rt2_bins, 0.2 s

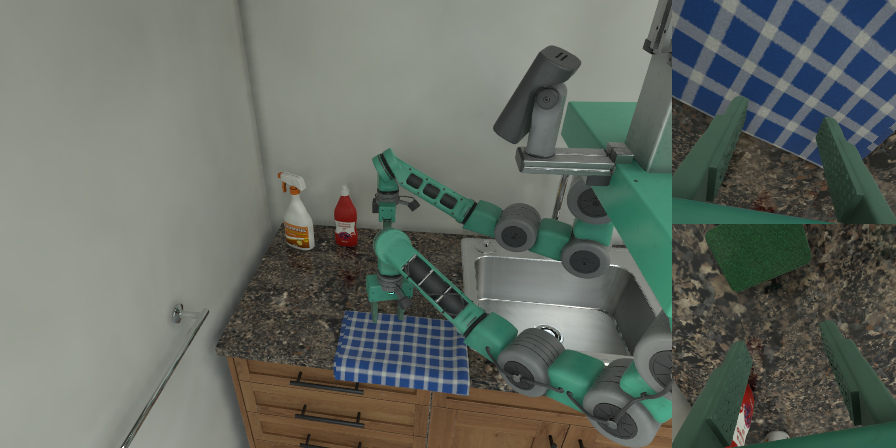R 488 -399 114, 0 0 -100, -5 100 0, 58. L 461 -121 44, 3 -3 -100, 95 31 2, 58. Base. Camera 391 763 912, 18 -82 -54, -98 -19 -5

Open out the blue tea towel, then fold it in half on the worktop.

0 128 128 128 128 128 150 113 146 119 130 133 132 102 112 128 128 128
